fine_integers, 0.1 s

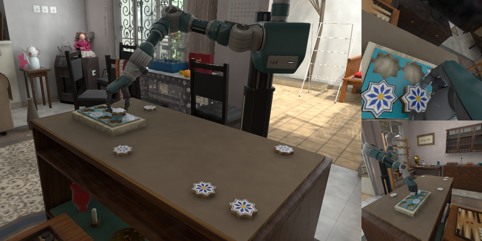R 222 -691 888, 0 0 -100, 39 -92 0, 31, tips 15 14 124, 15 73 125, 7 45 63, -10 43 56, -22 42 51. Base. Camera 1310 -495 1229, -94 5 -33, 5 100 3
22184,-69122,88835,30747,6296,29,3079,1470,1353,12420,1454,7341,12544,669,4521,6288,-1009,4312,5587,-2202,4216,5062,0,0,0

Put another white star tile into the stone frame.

22146,-69148,88499,30784,6165,37,1525,1500,2669,12330,1607,6036,12314,671,4489,6270,-1021,4335,5577,-2148,4175,5091,-11,-20,0
